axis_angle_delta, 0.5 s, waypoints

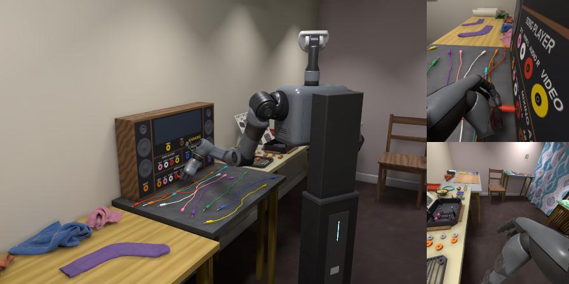R 528 -304 222, 44 12 -89, 3 -99 -12, 71, tips 17 -13 122, 29 105 124, 6 44 75, -13 40 67. L 573 429 39, 49 29 -82, 78 -56 27, 0, tips 16 -37 108, 24 -52 109, 6 -45 65, -13 -42 58. Base. Camera -1138 981 702, 89 -39 -25, -40 -92 -1

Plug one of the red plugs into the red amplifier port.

right position: 0.1 0.0 0.0; thumb: 0.0 0.0 0.0; index: 0.0 0.1 0.0; middle: 0.0 0.0 0.0; ring: 0.1 0.0 0.1
left position: 0.7 0.2 0.2; rotation: 0.09 -0.27 0.96 2.0; gripper: 0.0; thumb: 0.4 -1.4 -0.8; index: -0.1 1.4 -0.9; middle: 0.0 0.0 0.0; ring: 0.0 -0.1 0.1
base: 0.0 0.0 0.0
